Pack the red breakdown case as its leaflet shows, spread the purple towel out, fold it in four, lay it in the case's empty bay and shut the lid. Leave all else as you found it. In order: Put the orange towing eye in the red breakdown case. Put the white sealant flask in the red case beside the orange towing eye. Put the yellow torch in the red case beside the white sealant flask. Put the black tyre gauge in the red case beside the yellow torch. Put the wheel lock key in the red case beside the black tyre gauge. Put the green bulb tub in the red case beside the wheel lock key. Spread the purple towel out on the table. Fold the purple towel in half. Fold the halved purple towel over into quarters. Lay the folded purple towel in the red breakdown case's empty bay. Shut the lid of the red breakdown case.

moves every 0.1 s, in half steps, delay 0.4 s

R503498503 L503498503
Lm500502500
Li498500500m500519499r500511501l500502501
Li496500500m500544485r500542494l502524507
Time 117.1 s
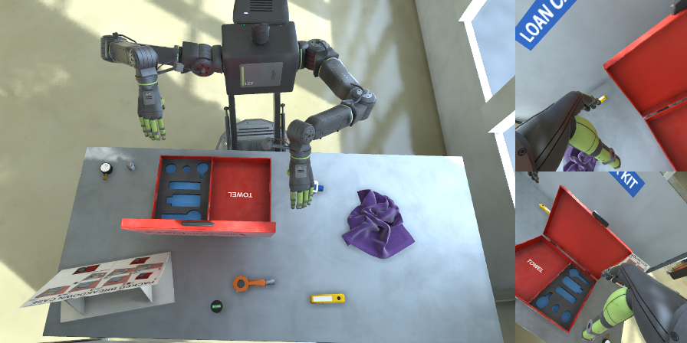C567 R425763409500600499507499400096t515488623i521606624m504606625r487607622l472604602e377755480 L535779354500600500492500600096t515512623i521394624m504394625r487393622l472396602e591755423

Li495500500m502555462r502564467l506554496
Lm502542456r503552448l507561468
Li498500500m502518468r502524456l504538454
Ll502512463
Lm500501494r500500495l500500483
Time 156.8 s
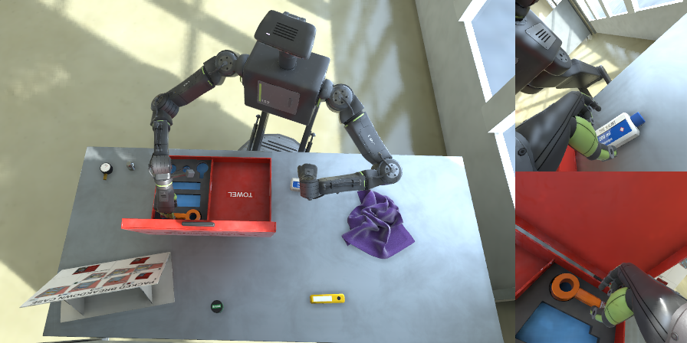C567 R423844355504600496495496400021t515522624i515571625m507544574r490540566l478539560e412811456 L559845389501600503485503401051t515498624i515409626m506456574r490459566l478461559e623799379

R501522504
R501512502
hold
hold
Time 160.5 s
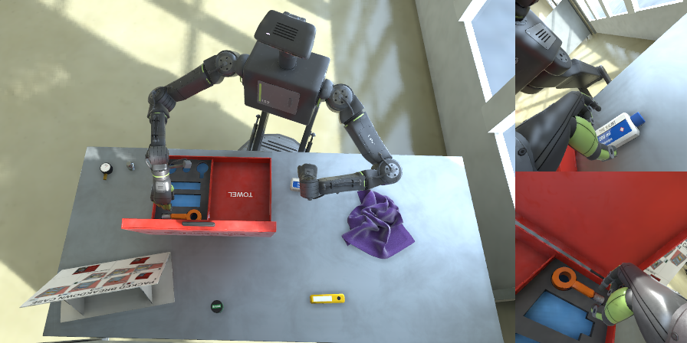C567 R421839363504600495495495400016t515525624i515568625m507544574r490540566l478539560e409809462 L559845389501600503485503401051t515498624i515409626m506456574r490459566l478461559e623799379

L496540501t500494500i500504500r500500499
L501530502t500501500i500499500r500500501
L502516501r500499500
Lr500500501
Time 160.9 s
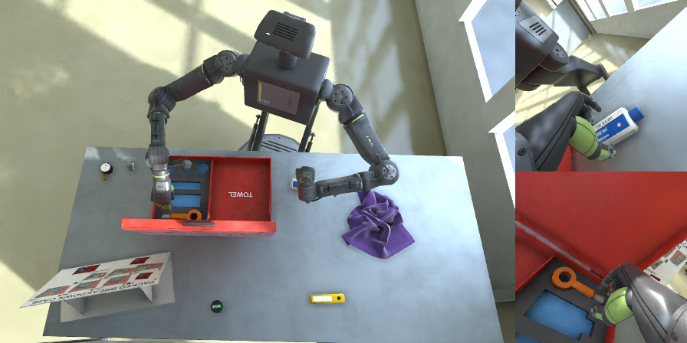C567 R421839363504600495495495400016t515525624i515568625m507544574r490540566l478539560e409809462 L558851388500600504485504401047t515495624i515411626m506456574r490459566l478461559e621801379

L501498502r500501500
Lt500494500i500504500r500501500
Lt500488500i500510500
hold
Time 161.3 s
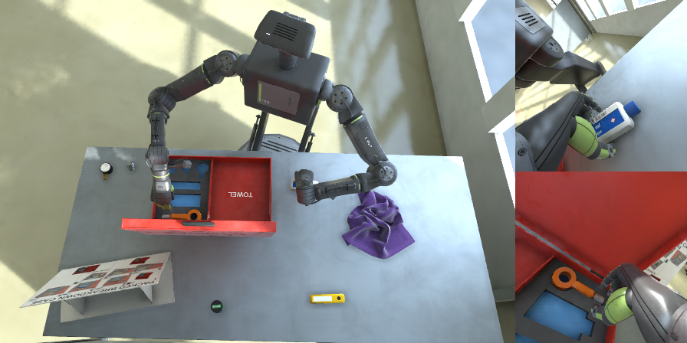C567 R421839363504600495495495400016t515525624i515568625m507544574r490540566l478539560e409809462 L558857388500600504485504401047t515495624i515411626m506456574r490459566l478461559e621804380

Lt500490500i500510500
Lt500502500i500500499r500499500
Lt500497499i501504499m500500499r500499499l501500499
Lt500490498i501511498m500500497r500500497l501500497
Lt501485498i502515498r500500497
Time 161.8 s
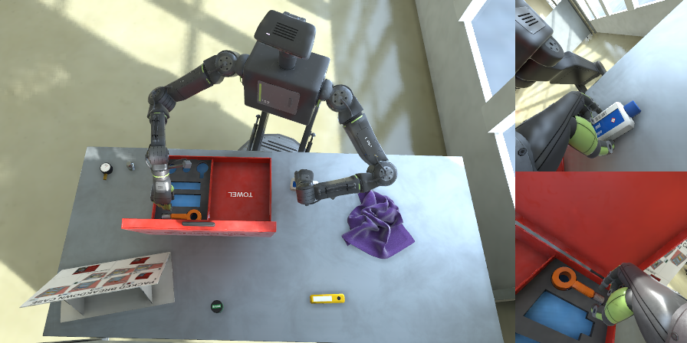C567 R421839363504600495495495400016t515525624i515568625m507544574r490540566l478539560e409809462 L558857388500600504485504401034t515486625i515419626m506456574r490460566l478461559e621804380

R501494502 L501496502i501514498m500500497r500500497
R501476502 L501480502t501482497i501518497m500500497r500500497l501499497
R501456502 L502460501m500500497r500500497
R501448502 L502436501m500500497r500500497
R503452503 L501414502m500500497r500500497l500500498
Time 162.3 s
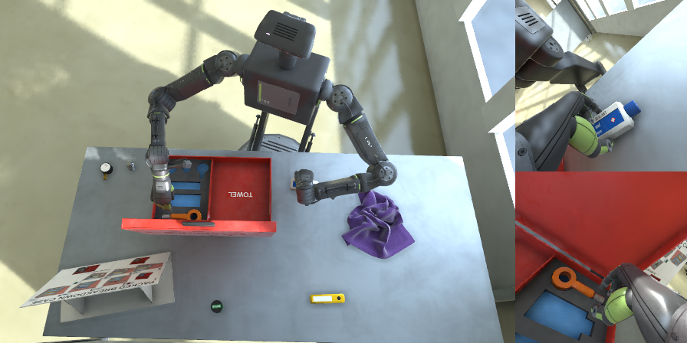C567 R421839363504600495495495400016t515525624i515568625m507544574r490540566l478539560e409809462 L558857388500600504485504401030t515484624i515422625m506456571r490460564l479461557e621804380

R502468501 L501404502e497458484
R501488502 L502408501m500500497r500499497l500500498e497444482
L502426501e496454487
L501450502e498474492
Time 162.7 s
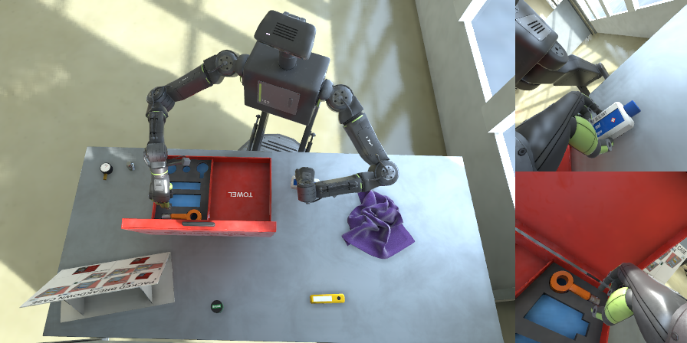C567 R421831363504600495495495400016t515525624i515568625m507544574r490540566l478539560e408806461 L558849388500600504485504401030t515484624i515423625m506456568r490460561l479460554e621802379

L501476502500502500500m500499498r499499499l500499499
L501492502
hold
Lr500498499l500499500
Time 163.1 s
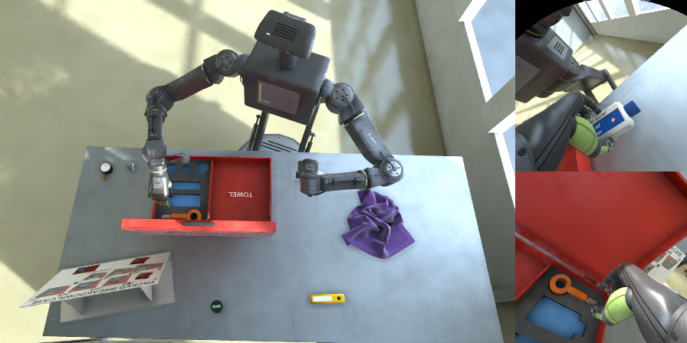C567 R421828363504600495495495400016t515525624i515568625m507544574r490540566l478539560e408805460 L558830388500600504485504401030t515484624i515423625m506456565r491459557l479460552e621792376

hold
hold
hold
L501498502
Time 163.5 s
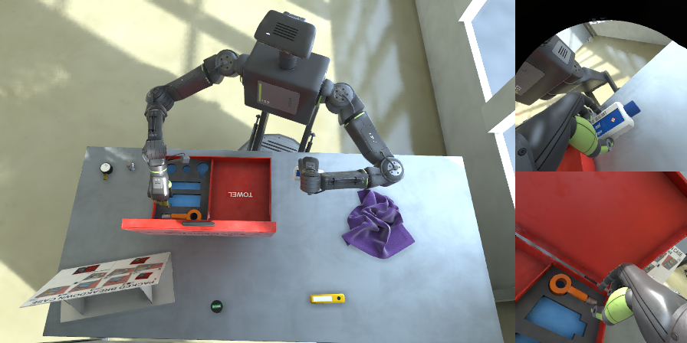C567 R421828363504600495495495400016t515525624i515568625m507544574r490540566l478539560e408805460 L558828388500600504484504401030t515484624i515423625m506455563r490458557l479459551e621790376

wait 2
B500500499
B501497492
B502493478
B502487462
B503483448
B504480439
B504478433
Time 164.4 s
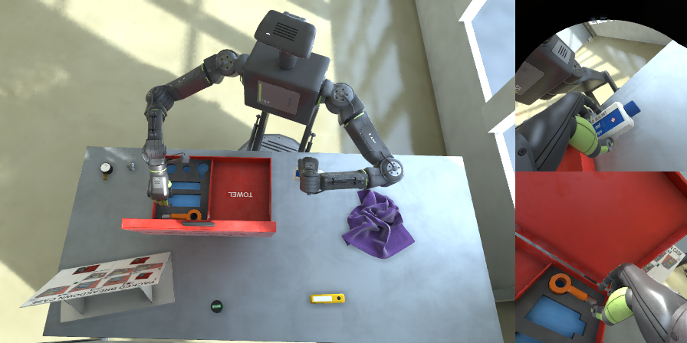C567 R420828364504600495494495400016t515525624i515568625m507544574r490540566l478539560e407805461 L557828388500600504483504401030t515484624i515423625m506455563r490457556l478458551e620790375

B504477431
B504478433
Lt500482497 B503480439
B503483449
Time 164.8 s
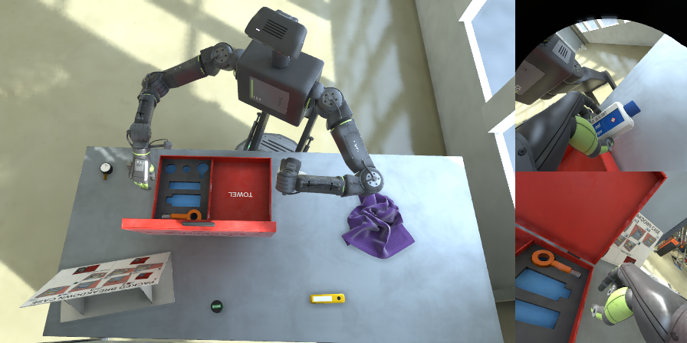C567 R398828383503600495479495402016t515525624i515568625m507544574r490540566l478539560e400805481 L537828387501600504469504405030t515484624i515423625m506455563r490457556l478458551e597790365

B502487461
L504498499 B502492475
hold
hold
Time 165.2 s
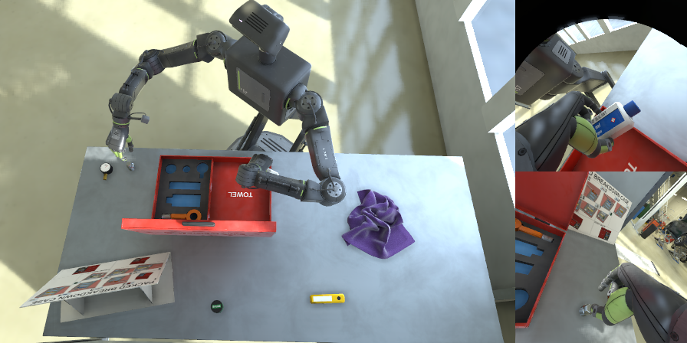C567 R373828415502600494460495408016t515525624i515568625m507544574r490540566l478539560e396805511 L510828390502600503451504413030t515484624i515423625m506455563r490457556l478458551e565790356

hold
hold
hold
hold
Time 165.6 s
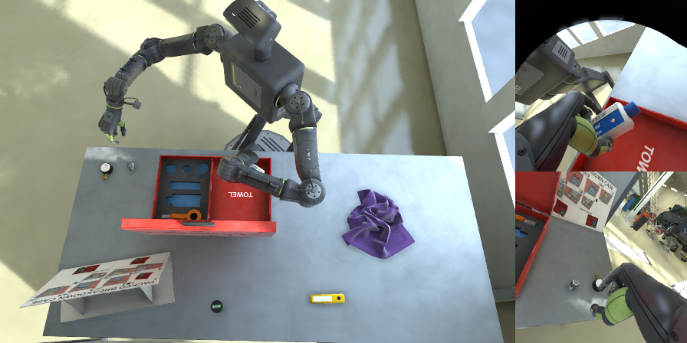C567 R365828429502600493452495412016t515525624i515568625m507544574r490540566l478539560e395805523 L499828394502600503443504418030t514484624i515423625m506455563r490457556l478458551e551790355

hold
hold
hold
L488498495500488500500
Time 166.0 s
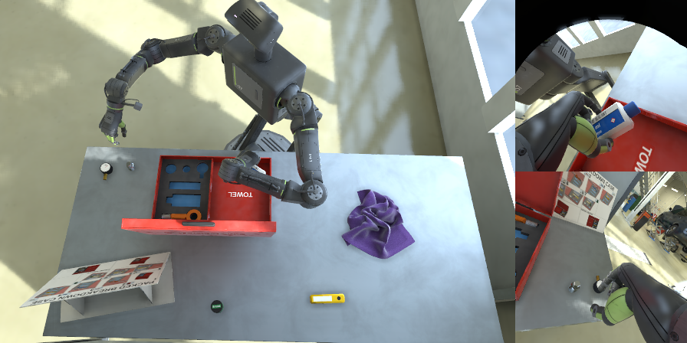C567 R366828428501600494453495412016t515525624i515568625m507544574r490540566l478539560e395805522 L500828393502600503444504417030t514484624i515423625m506455563r490457556l478458551e552790355

L472500489500474500500
L453504482500458500500
L436506475500444500500
L425506472500434500500
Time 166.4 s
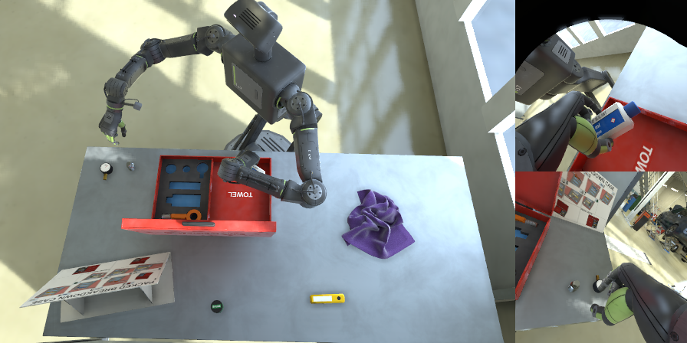C567 R365828428501600494453495412016t515525624i515568625m507544574r490540566l478539560e395805522 L499828393502600503445504417030t514484624i515423625m506455563r490457556l478458551e552790355

L418506470499428502500
L416506468499424502500e487500499
L416506468501424502500e489498499
L416506468499426502500
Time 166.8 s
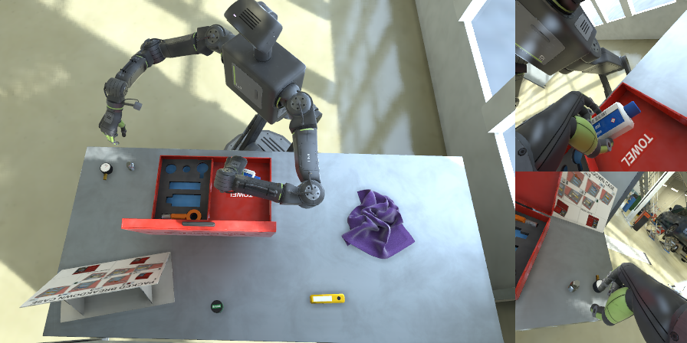C567 R365828428501600494453495412016t515525624i515568625m507544574r490540566l478539560e395805522 L487830388501600504477504403030t514484624i515423625m506455563r490457556l478458551e550791355

L416506468498424501500
L416506468499424502500
L413506467499424502500
L416506468499424502500
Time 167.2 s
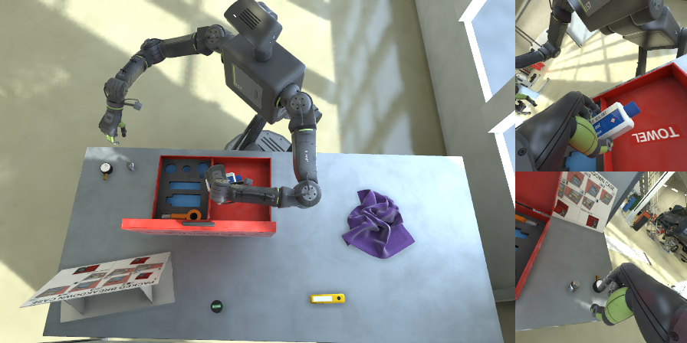C567 R365828428501600494453495412016t515525624i515568625m507544574r490540566l478539560e395805522 L468832381499600504533504406030t514484624i515423625m506455563r490457556l478458551e547792355

L416506468499424502500e460488499
L414504469499426502500e454488501
L414504471499426502500
L421506473498424501500
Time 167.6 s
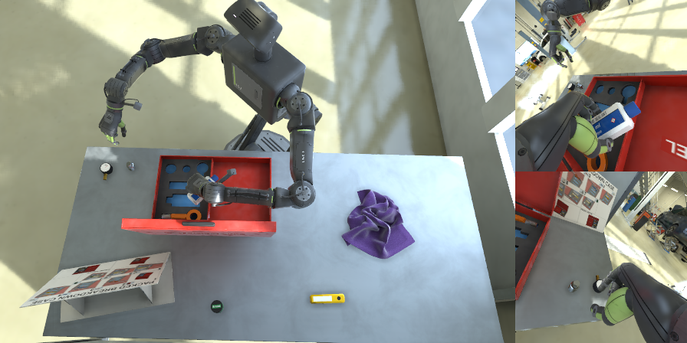C567 R365828428501600494453495412016t515525624i515568625m507544574r490540566l478539560e395805522 L449834374498600502579503439030t514484624i515423625m506455563r490457556l478458551e543793355

L429504479498424501500
L453500497499424502500
L484498517499424502500
L512498536498424501500
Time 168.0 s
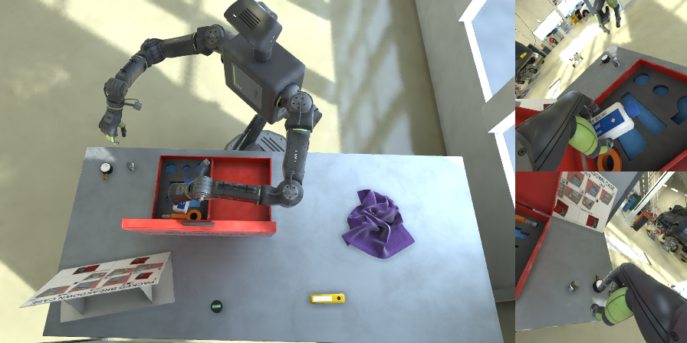C567 R365828428501600494453495412016t515525624i515568625m507544574r490540566l478539560e395805522 L431837367497600501600503491030t514484624i515423625m506455563r490457556l478458551e533791356

L533498551498424501500
L548496557498424501500
L550496552498424501500e454514522
L541496532498424501500e449512525
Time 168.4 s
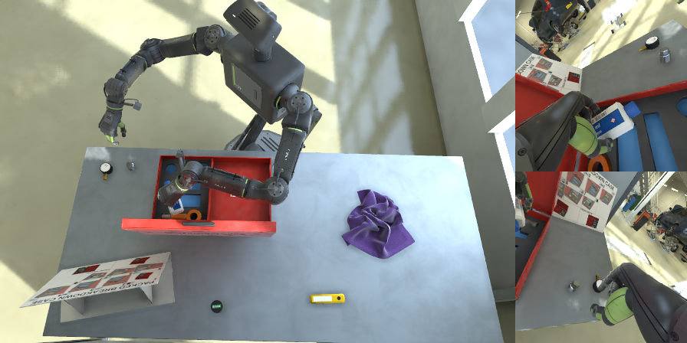C567 R365828428501600494453495412016t515525624i515568625m507544574r490540566l478539560e395805522 L423838367498600499589502546030t514484624i515423625m506455563r490457556l478458551e521792358

L524498505499426498500e448510528
L504508472499432498500
L488520451499442498500
L489530464500466500500
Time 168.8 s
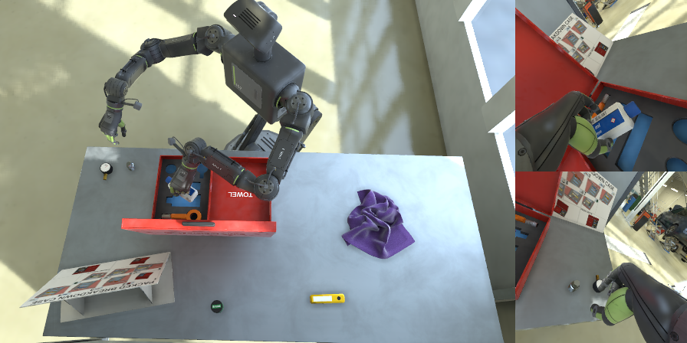C567 R365828429501600494453495412016t515525624i515568625m507544574r490540566l478539560e395805522 L432838378498600497549504587030t514484624i515423625m506455563r490457556l478458551e514796362

L499534488500488500500
L504520499
hold
Lt502482497
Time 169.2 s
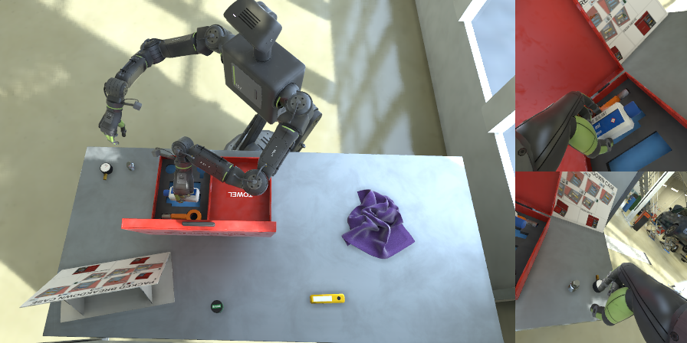C567 R365828428502600494453495412016t515525624i515568625m507544574r490540566l478539560e395805522 L431842371500600497504503600030t514484624i515423625m506455563r490457556l478458551e504799368

hold
hold
hold
hold
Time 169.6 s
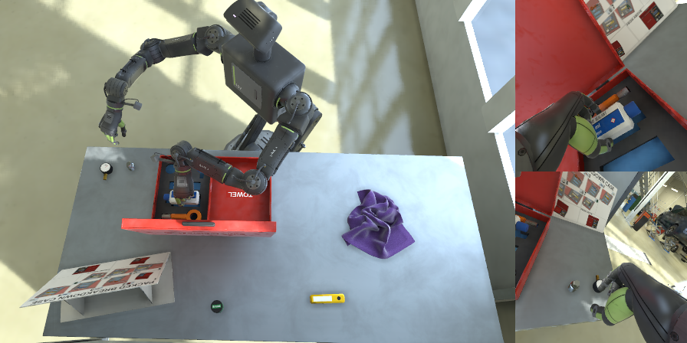C567 R365828428501600494453495412016t515525624i515568625m507544574r490540566l478539560e395805522 L431846371500600497502503600030t514484624i515423625m506455563r490457556l478458551e503801370

L504494501
hold
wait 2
L502500499495500504500
L502502501490500507500
